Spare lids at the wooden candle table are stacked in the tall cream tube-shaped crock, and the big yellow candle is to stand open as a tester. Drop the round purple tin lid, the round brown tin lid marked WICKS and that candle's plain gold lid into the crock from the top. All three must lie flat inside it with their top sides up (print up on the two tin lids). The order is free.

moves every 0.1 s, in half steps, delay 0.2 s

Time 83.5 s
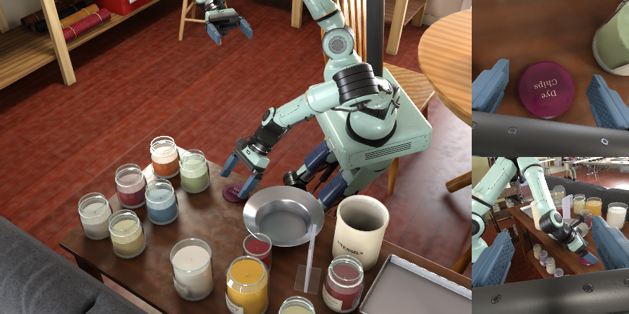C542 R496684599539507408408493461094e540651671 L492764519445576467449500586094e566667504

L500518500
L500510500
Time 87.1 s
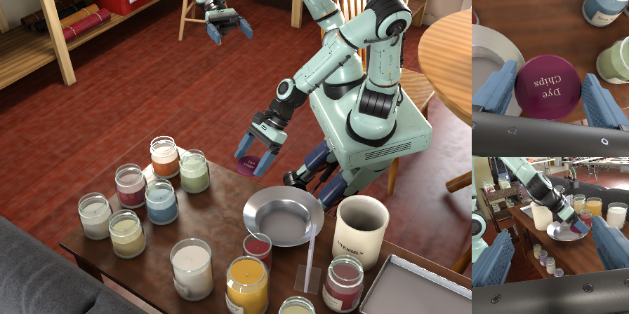C542 R496684599539507408408492461094e540651671 L509731506451577459436500577078e592635545

L605468423500462500500
L607476422500460500500
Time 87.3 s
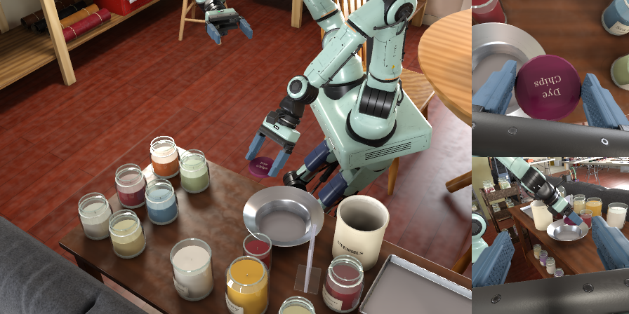C542 R496684599539507408408492461094e540651671 L516728501454577455430500572078e596634552

L610480421501460498500
L610486421501462498500
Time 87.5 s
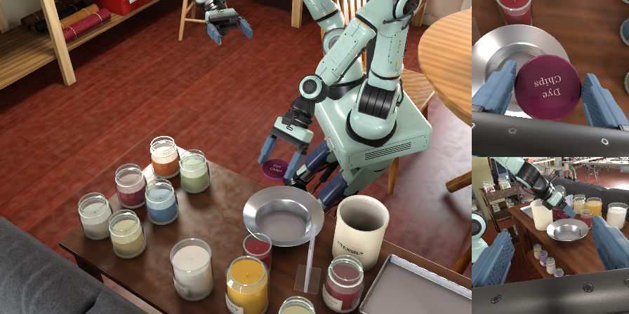C542 R496684599539507408408492461094e540651671 L527724493461577449421500561078e600634554

L610490421500464500500
L610494421498466499500
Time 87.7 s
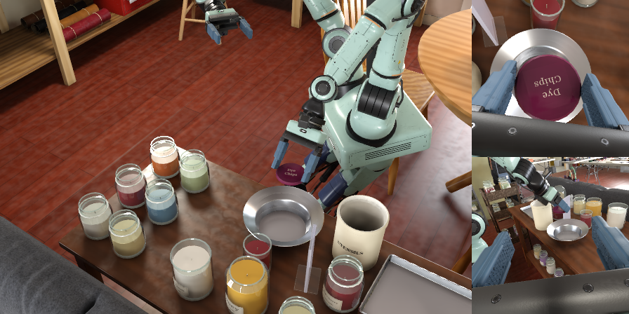C542 R496684599539507408408492461094e540651671 L535723487466577446415500553078e604634556

L612498422498468499500
L609506423498470499500
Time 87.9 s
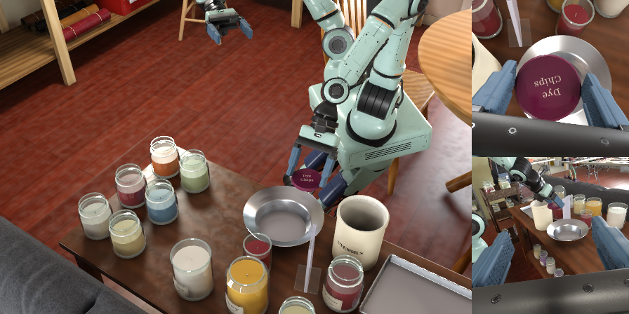C542 R496684599539507408408492461094e540651671 L544723480471577443410499544078e605634556

L606512426500476500500
L591520434500484500500
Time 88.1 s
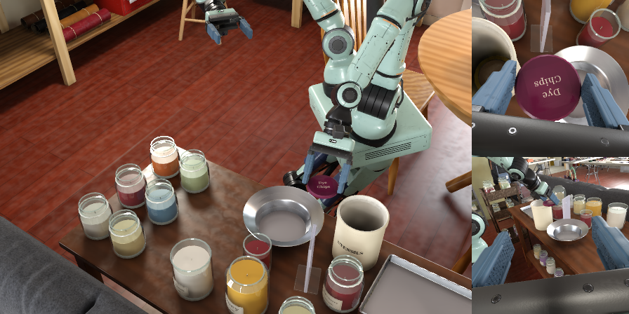C542 R496684599539507408408492461094e540651671 L554723474477577440407500535078e605634556

L576522445
L552522464
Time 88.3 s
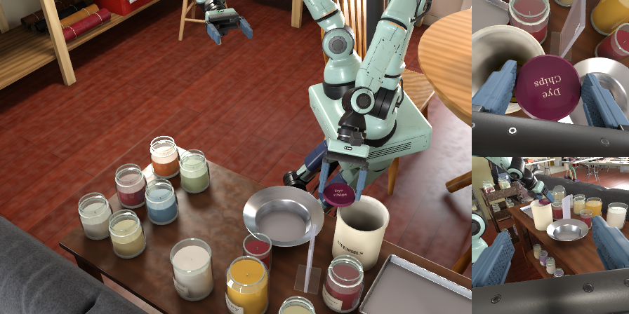C542 R496684599539507408408492461094e540651671 L563724467481577439404500529078e605634554

L533518479499498497500
L515512491
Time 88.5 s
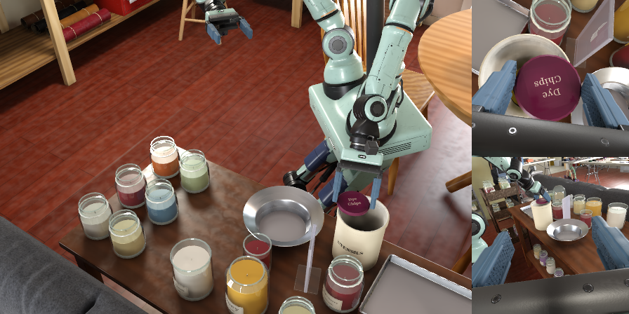C542 R496684599539507408408492461094e540651671 L570726463482577438404500527078e605634551

hold
hold
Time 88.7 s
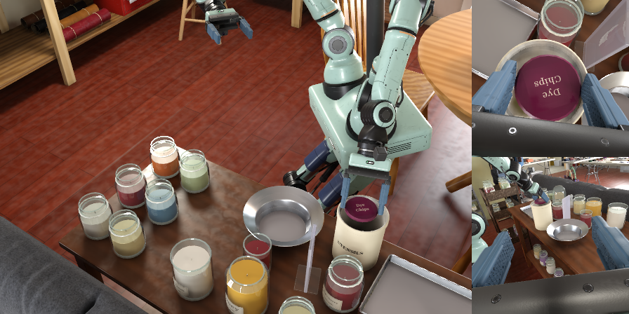C542 R496684599539507408408492461094e540651671 L572728461483577438404500526078e603634550

L500500500
hold
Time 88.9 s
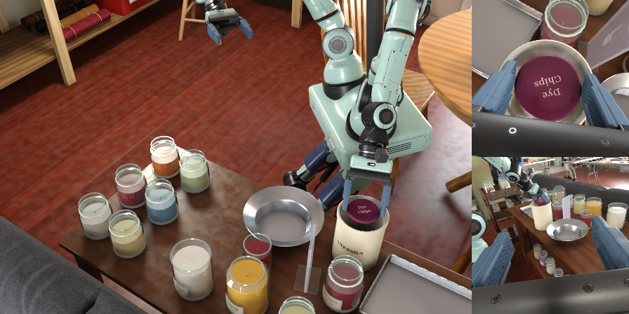C542 R496684599539507408408493461094e540651671 L572728461484577438403501526078e602634550

L500500500500500500516
hold
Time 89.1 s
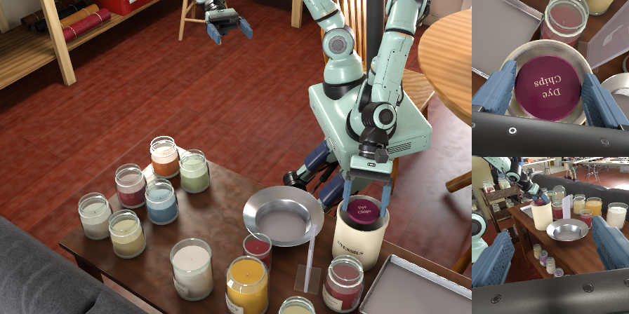C542 R496684599539507408408492461094e540651671 L572728461484577438403501526078e602634550

hold
hold
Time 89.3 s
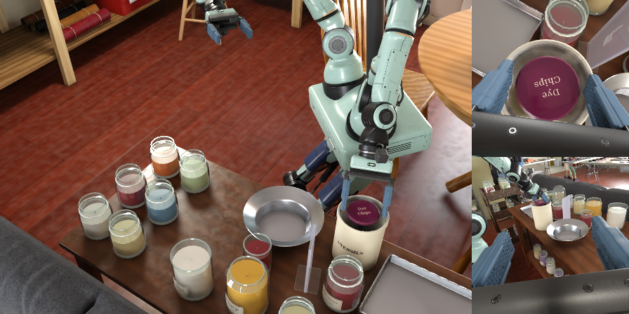C542 R496684599539507408408492461094e540651671 L572728461484577438403501526094e602634550

hold
hold
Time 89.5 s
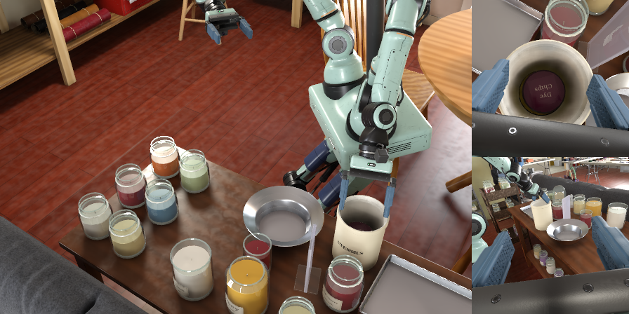C542 R496684599539507408408492461094e540651671 L572728461484577438403501526094e602634550

hold
hold
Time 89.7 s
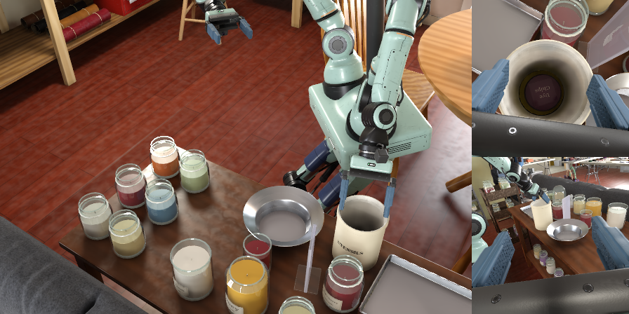C542 R496684599539507408408492461094e540651671 L572728461484577438403501526094e602634550

L500480500
L501460503
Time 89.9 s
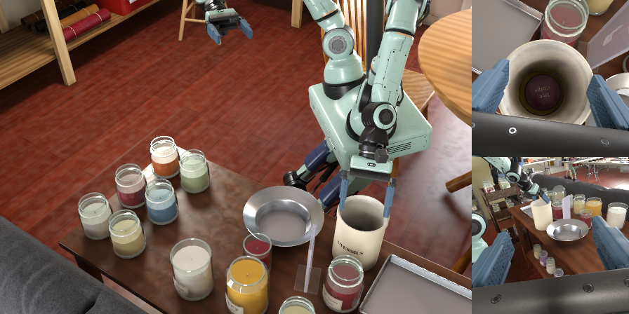C542 R496684599539507408408492461094e540651671 L572728461484577438403501526094e602634550

L502432510
L506416518
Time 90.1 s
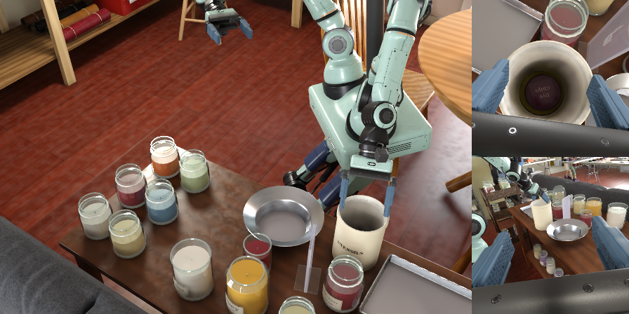C542 R496684599539507408408493461094e540651671 L572725461484576438403501526094e607634551

L508406532e594518551
L512412542e580520556
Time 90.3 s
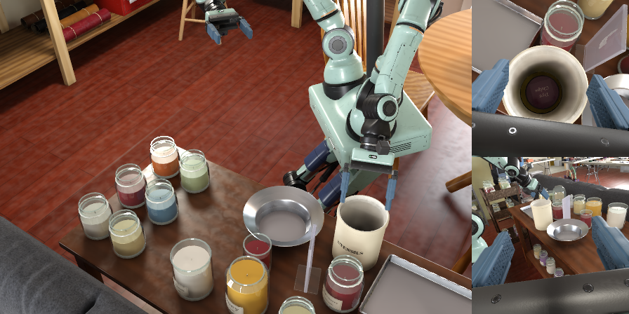C542 R496684599539507408408492461094e540651671 L573718462484576438403501526094e615635554

L514442549e560518554
L512472544e538514544
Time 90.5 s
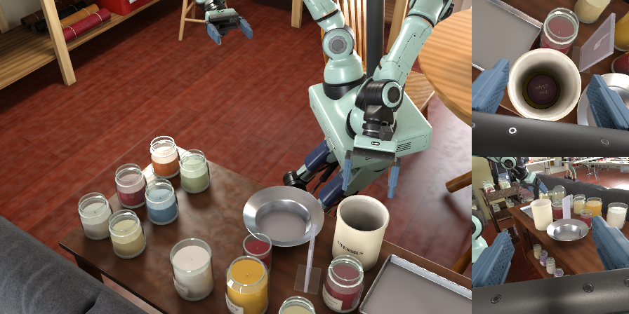C542 R496684599539507408408493461094e540651671 L574710465484577438403501526094e623637559

L509496530e519508528
Le507502514
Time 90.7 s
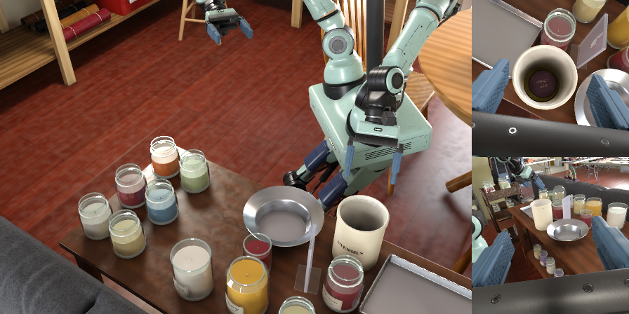C542 R496684599539507408408492461094e540651671 L575707470483576438404500526094e627638563

hold
hold
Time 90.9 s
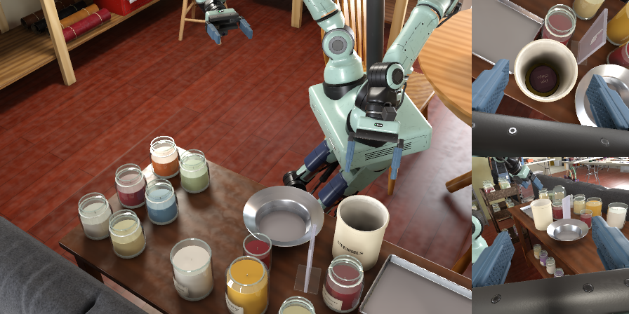C542 R496684599539507408408492461094e540651671 L575707472484577438403501526094e628639565

hold
hold
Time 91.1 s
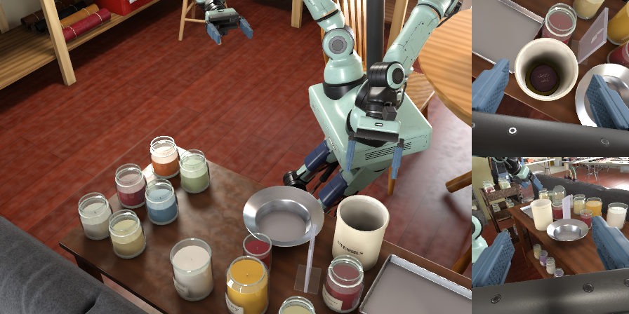C542 R496683599539507408408492461094e540651671 L575707471484577438403501526094e628639565

hold
hold
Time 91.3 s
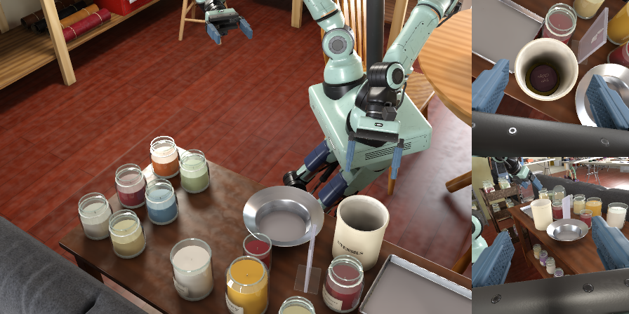C542 R496684599539507408408492461094e540651671 L575707472484577438403501526094e628639565

hold
hold
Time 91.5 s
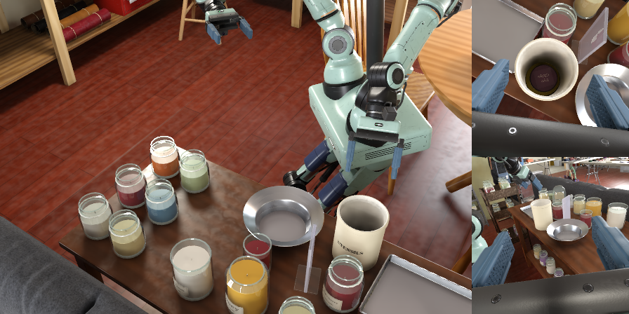C542 R496684599539507408408493461094e540651671 L575707471484577438403501526094e628639565

hold
hold
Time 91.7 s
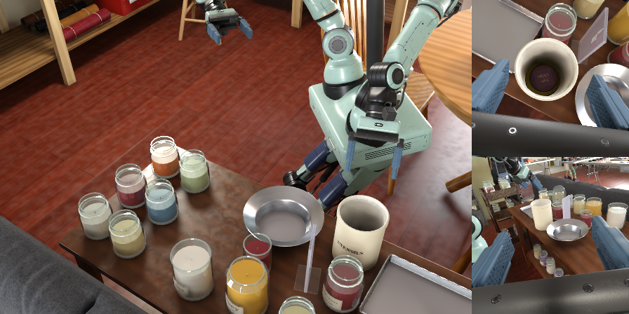C542 R496684599539507408408492461094e540651671 L575707471484577438403501526094e628639565

done
